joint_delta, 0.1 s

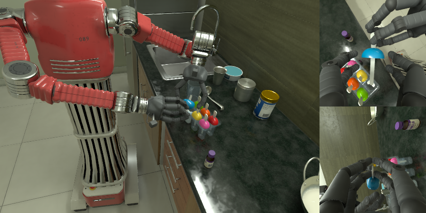R joints 79 -18 -105 67 131 4 138, 410 440 1082, 10 98 -19, -10 -19 -98, 0, tips 18 -7 146, 18 6 146, -18 8 146, -18 -8 147. L joints -23 57 49 128 -98 95 -99, 352 468 1080, 42 -21 -88, -41 -91 3, 68, tips 18 42 147, 18 -42 147, -18 -41 147, -18 40 146. Torso joints 520. Camera 957 257 1591, -75 12 -65, 13 99 3

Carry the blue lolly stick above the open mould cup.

Rt500502499i500497499m500495498r500504498 L500500500500500500500505t500503500i500497500m500497500r500504500
